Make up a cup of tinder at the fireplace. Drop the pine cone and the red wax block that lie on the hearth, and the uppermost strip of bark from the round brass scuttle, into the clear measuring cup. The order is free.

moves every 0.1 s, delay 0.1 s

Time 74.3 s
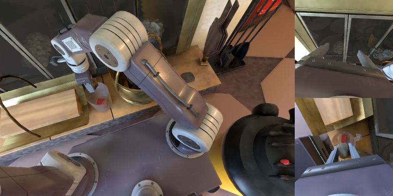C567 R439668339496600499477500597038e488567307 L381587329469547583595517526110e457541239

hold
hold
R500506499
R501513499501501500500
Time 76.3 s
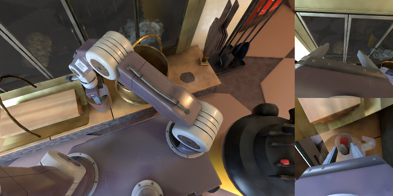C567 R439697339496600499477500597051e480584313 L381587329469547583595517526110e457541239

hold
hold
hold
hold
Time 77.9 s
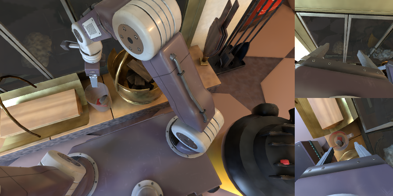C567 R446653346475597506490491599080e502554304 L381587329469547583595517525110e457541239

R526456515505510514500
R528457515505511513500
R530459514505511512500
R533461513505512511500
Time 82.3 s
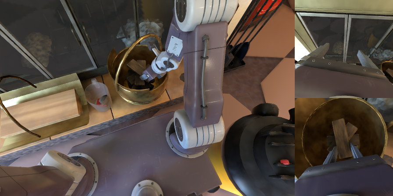C567 R500675360466589531568500574049e527553318 L381587329469547583595517526110e457541239

R500500498500500500490
R500496498
R501488496
R503479495
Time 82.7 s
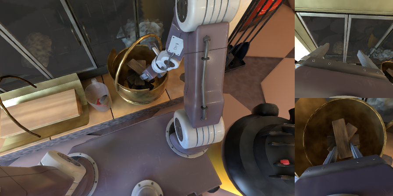C567 R500674360466589530568501574049e528552316 L381587329469547583595517526110e457541239

R504473494
R504472495
R508472496501498500500
R515472496502494500500
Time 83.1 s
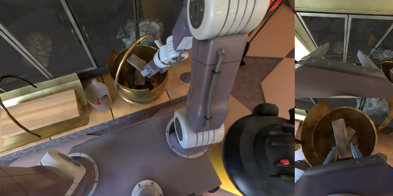C567 R502661359466589531567500574049e530546305 L381587329469547583595517526110e457541239

R524472494504490501500
R533472490505486501500
R536473486507483500500
R534474483508482499500
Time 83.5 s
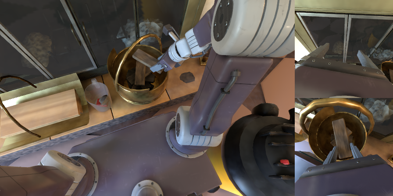C567 R513648356460586531554495584049e536541292 L381587329469547583595517525110e457541239

R529473483509483499500
R522472484510484500500
R514471487511484500500
R506470491512484501500
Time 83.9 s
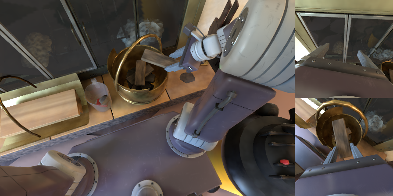C567 R524636349453582533532482593049e537540280 L381587329469547583595517526110e456541239

R497468497513484501500
R490467503513485501500
R482468508513485500500
R476471513514485499500
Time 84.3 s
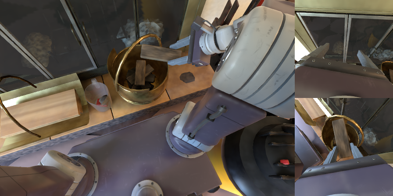C567 R523623349446576536511465593049e533540273 L381587329469547583595517526110e456541239

R470474516514486498500
R466477518513486496500
R463480518513487494500
R461484516513488493500
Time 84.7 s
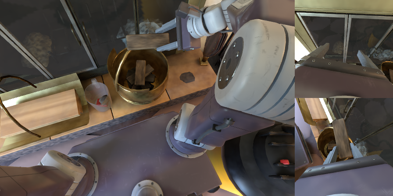C567 R509612357443573537489448585049e533540270 L381587329469547583595517526110e457541239

R460487512513488491500
R460491510512488490500
R461494507511489489500
R463499505510489488500
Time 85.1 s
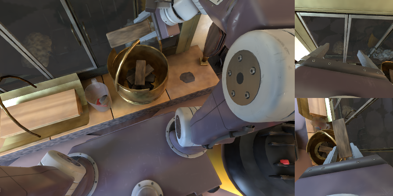C567 R493607362447575540466438571049e536540270 L381587329469547583595517526110e457541239

R464503503509489487500
R465507502508489486500
R466510500508489486500
R467513499507490486500
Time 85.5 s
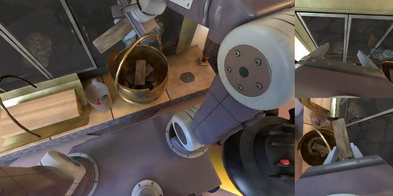C567 R478609364456580542443440556049e536540275 L381587329469547583595517526110e457541239

R469516498506490485500
R471519496505490484500
R472521495505491484500
R473522494505492484500
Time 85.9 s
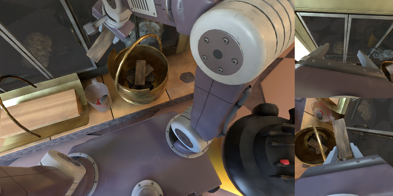C567 R465616364470585543423451541049e529540284 L381587329469547583595517526110e457541239

R474523492506492483500
R474525491506493483500
R475527490506494483500
R476530488506494483500
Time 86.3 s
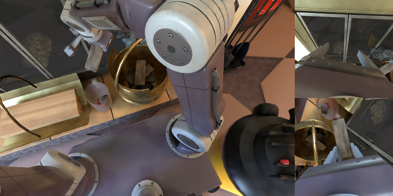C567 R454626361487587548409470529049e516544291 L381587329469547583595517526110e457541239

R477532487506494484500
R479535486507494484500
R482535486507495486500
R487532487505496490500
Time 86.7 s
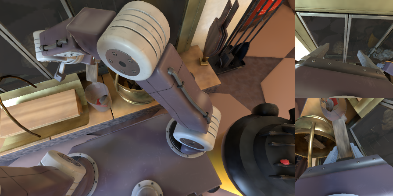C567 R445640356504583556402492520049e497553293 L381587329469547583595517526110e457541239

R492525491503498494500
R496515494501499497500
R499507497
hold
